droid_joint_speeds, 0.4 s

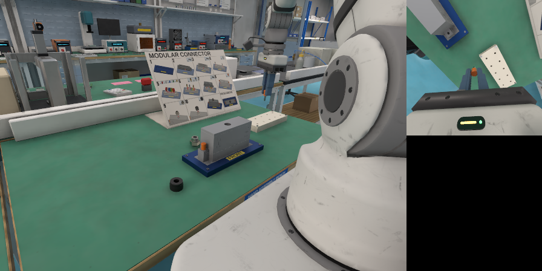R joints 45 34 97 0 48 -107, 454 -397 166, 0 0 -100, 88 -48 0, 14. Torso joints 529. Base. Camera 26 275 346, 67 -61 -42, -66 -75 4

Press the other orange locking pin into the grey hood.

[-0.25, -0.29, 0.59, -0.01, -0.29, -0.65, 1.00, 0.000, 0.000, 0.000, 0.000]
